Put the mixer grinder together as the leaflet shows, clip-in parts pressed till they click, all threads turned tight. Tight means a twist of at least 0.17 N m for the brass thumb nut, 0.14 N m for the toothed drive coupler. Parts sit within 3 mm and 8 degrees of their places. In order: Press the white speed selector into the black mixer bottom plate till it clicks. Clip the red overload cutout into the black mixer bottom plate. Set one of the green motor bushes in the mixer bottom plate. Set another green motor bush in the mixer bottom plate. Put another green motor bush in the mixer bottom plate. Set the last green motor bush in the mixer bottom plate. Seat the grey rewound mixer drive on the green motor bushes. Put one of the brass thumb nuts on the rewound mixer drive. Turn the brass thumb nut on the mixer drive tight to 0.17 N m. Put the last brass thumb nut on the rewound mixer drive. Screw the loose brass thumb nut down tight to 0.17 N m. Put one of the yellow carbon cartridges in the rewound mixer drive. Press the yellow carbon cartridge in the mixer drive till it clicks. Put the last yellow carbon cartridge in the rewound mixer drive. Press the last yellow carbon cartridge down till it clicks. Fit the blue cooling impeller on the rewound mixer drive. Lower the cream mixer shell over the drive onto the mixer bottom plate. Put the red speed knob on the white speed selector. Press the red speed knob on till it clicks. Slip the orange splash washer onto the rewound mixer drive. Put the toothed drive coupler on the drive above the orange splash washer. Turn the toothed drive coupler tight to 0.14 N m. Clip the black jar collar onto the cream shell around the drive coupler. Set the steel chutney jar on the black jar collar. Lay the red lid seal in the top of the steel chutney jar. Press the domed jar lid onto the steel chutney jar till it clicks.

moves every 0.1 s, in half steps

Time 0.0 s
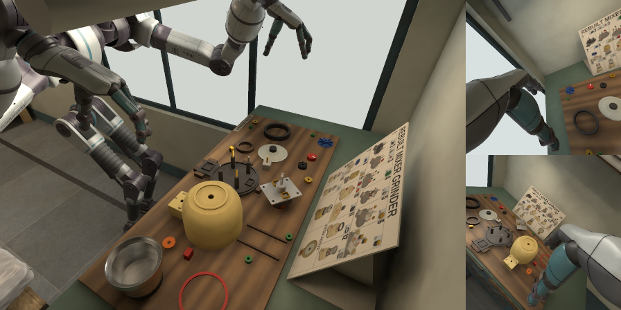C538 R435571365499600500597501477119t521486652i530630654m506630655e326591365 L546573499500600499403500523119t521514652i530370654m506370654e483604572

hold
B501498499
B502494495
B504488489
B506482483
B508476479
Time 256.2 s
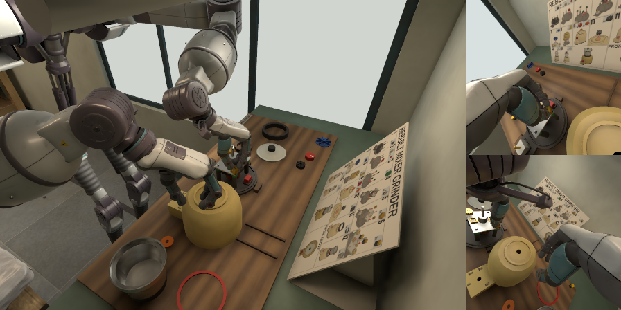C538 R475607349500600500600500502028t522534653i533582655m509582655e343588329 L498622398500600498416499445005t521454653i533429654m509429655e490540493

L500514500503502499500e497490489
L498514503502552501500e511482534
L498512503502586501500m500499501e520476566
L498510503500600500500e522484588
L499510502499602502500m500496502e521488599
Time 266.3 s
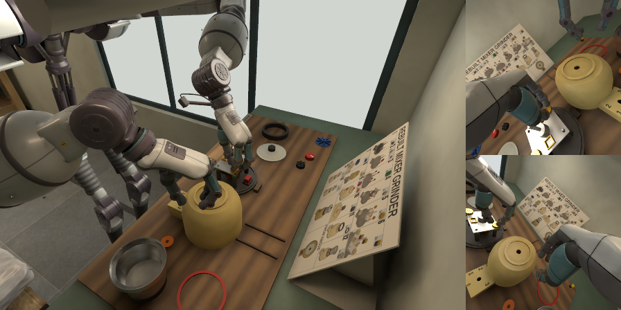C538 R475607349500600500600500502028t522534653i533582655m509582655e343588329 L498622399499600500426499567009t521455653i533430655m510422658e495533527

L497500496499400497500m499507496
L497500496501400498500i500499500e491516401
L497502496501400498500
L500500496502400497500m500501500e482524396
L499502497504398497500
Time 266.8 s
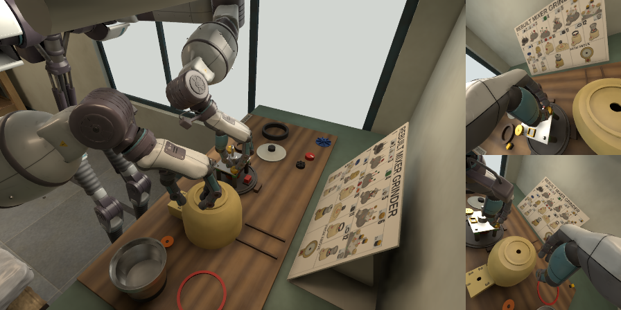C538 R475607348500600500600500502028t522534653i533582655m509582655e343588329 L498622398500600498401499487006t521455653i533429655m509429654e493539505

L499500497503398499500e475514401
L497510498503424499500e479494419
L501514498504462497500e486478451
L500514500503514499500e498474495
L499512502502560501500e512470536
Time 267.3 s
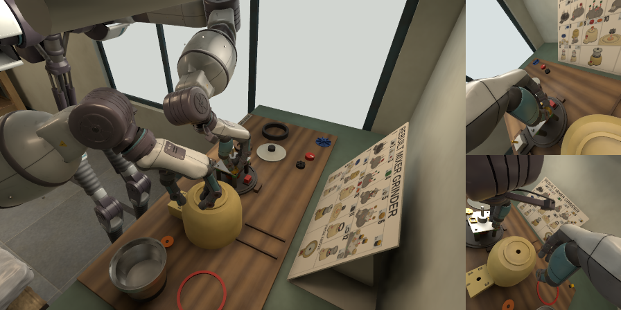C538 R475606348500600500600500502028t522534653i533582655m509582655e343588329 L498623398501600500418501443005t521455653i533429655m509430653e489538491

L499512502501592503500e522478572
L499510502501602503500e523486591
L499510502499604502500m501496503e521486599
L499510502499602502500e517482601
L498510503499602502500t499500501m501494504e512484601
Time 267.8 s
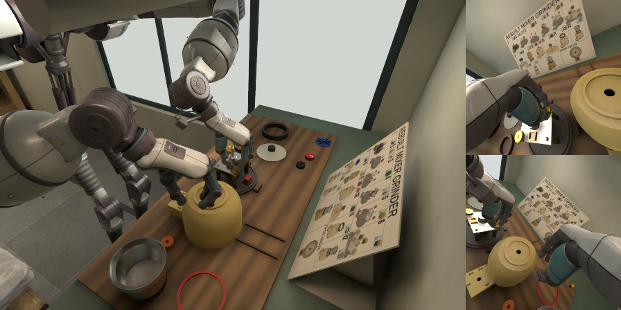C538 R475607349500600500600500502028t522534653i533582655m509582655e343588329 L498623398501600501402501521003t522455653i533429655m509433652e494531511

L498510503499604502500e508486596
L498510503499602502500m501493504e504486583
L501512503500596504500t499500500m501492504e502482563
L501508503500578504500e500480541
L499498502498546503500i500502499m501492504e498482524
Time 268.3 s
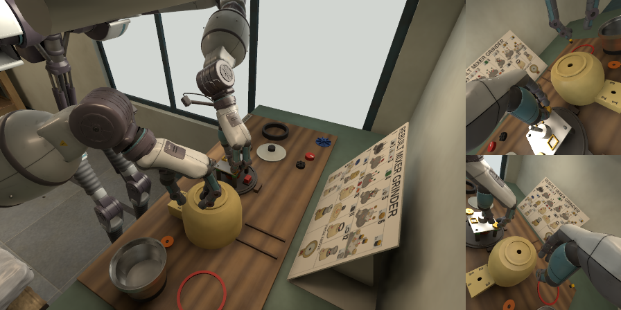C538 R475607349500600500600500502028t522534653i533582655m509582655e343588329 L498623399501600501447499585005t521455654i534428655m509432653e495526527

L497492501497504501500m501491504e501510514
L498494499497454501500i500503499m501492504e503558504
L498500499500418500500i500501500m499500500
L499498497498402499500m499505498
L498496495499398497500i500499501e497526420
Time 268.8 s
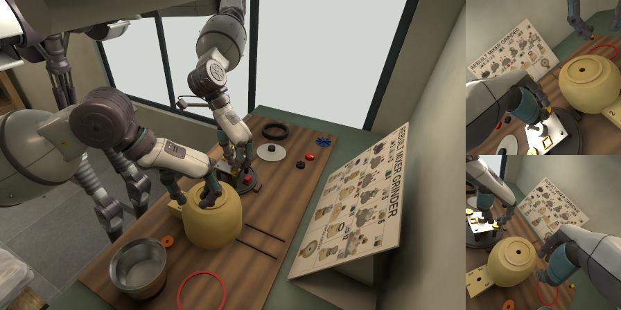C538 R475606349500600500600500502028t522534653i533582655m509582655e343588329 L498622399499600500419500558006t521455654i534430654m509426656e495534525

L496502495501398498500m500503498
L498498495502400497500t501500500e488514395
L499500497504400497500e483506392
L499498497502400497500e479510394
L499500497501398498500
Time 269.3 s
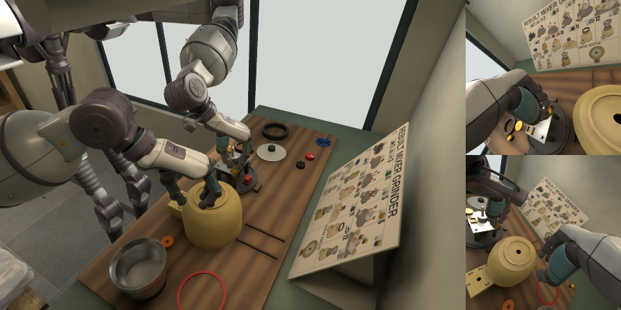C538 R475606348500600500600500502028t522534653i533582655m509582655e343588329 L498622398500600498403500475005t522454654i534429655m509429654e492539502

L499508497503414499500e477554426
L499516497504450500500
L500518500503496499500
L499512502501548498500m500500501
L498510503500584500500e519470564
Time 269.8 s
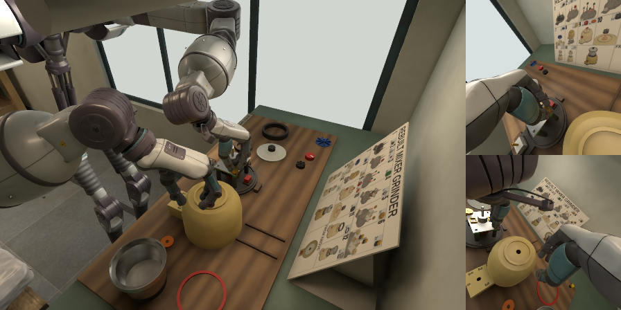C538 R475607348500600500600500502028t522534653i533582655m509582655e343588329 L498623398501600499414500450004t522454654i534429655m509431653e490545495

L498510503502600501500t499501500e522462583
L501510503501602503500t498501500m500497503e522466592
L501510503501604503500m501496503e518474599
L500510504499604502500i500500499m501495503e514480602
L500510504499604502500t498501500m501493504e509482599
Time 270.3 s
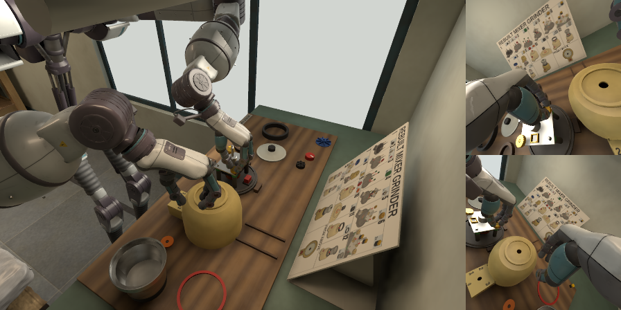C538 R475607349500600500600500502028t522534653i533582655m509582655e343588329 L498623398501600501406501533003t522454653i534429655m509433653e494536516

L500512504499602502500t498501500m501493504e504486587
L501512503501596503500m501492505e502482570
L501512503500586504500m501491505e499480550
L501512503498556503500i500501500m501490505e500488530
Lt501500500m501489505
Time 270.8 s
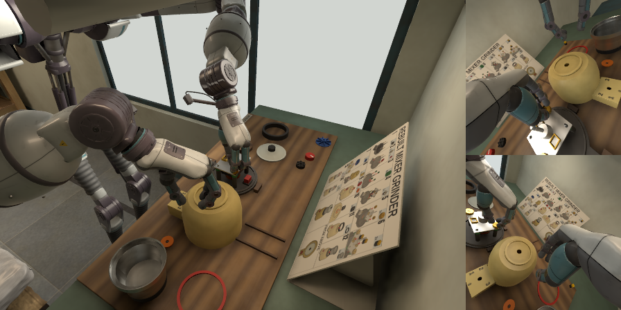C538 R475607349500600500600500502028t522534653i533582655m509582655e343588329 L498623399501600501452500587004t520455653i534428654m509433653e495531530

L500512500499506502500i499502500m501489505
Lm501488505
Lm501488505
Lm501487505
L500506500m501486506
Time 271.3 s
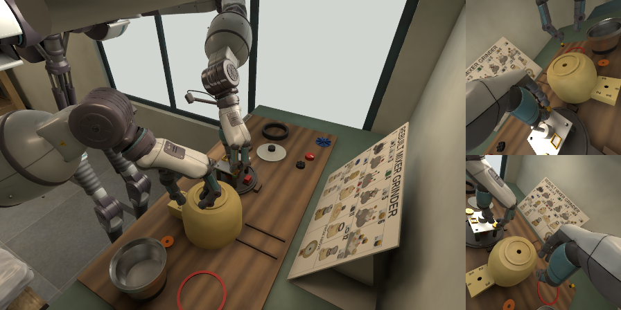C538 R475607349500600500600500502028t522534653i533582655m509582655e343588329 L498623399501600500454500589004t521455653i534429655m509432653e495531531

L500496500
L500492500500482500500m501487505e501514503
L501496498500448500500i500502499
L498502499500420500500i501500500m500502499
L497498496498406499500m499509497e498524437
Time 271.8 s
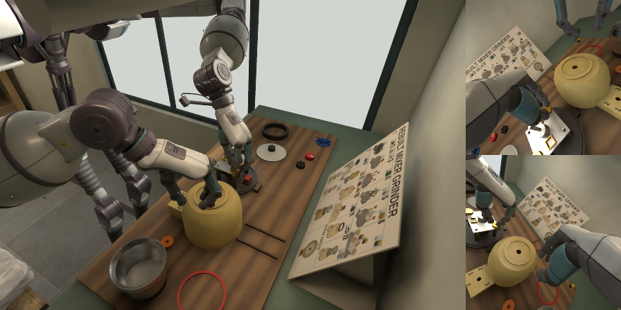C538 R475607349500600500600500502028t522534653i533582655m509582655e343588329 L498622399499600500429499571010t521455653i533431654m510419658e495535528

L497498496499402497500m499510496
L497498496502400497500i500499500e492516404
L497502496504398497500
L498500495502398497500e485522395
L497502496501400498500
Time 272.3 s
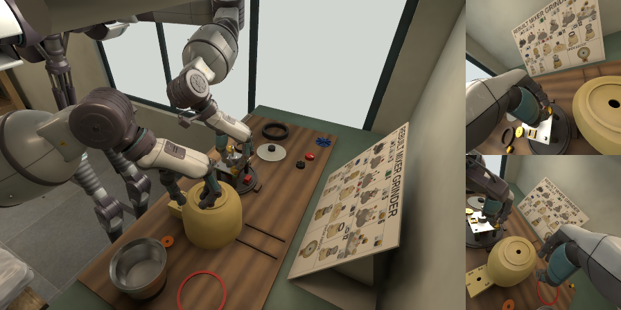C538 R475607348500600500600500502028t522534653i533582655m509582655e343588329 L497622398500600499400499492005t521455653i534429654m509429654e493541507

L499502497503400499500e478510400
L500504500503414499500e477484409
L501510498504450497500
L500516500503496499500
L499512502502548501500e508480527
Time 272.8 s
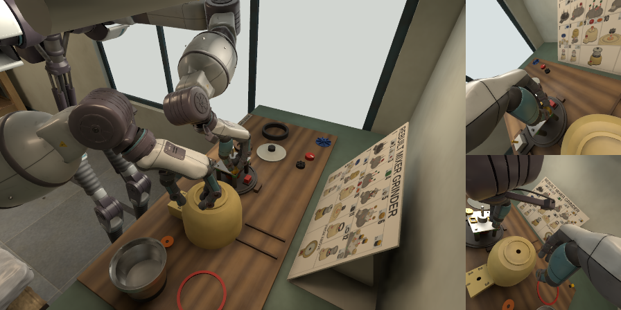C538 R475607348500600500600500502028t522534653i533582655m509582655e343588329 L498623398501600499419500441005t521455653i534429654m509430653e489541492

L499510502502584501500e517464560
L499510502502600501500m501499502e521476585
L499510502499602502500m501497503e522488597
L499510502499604502500e518488604
L498510503499604502500t498500500m501495503e514484602
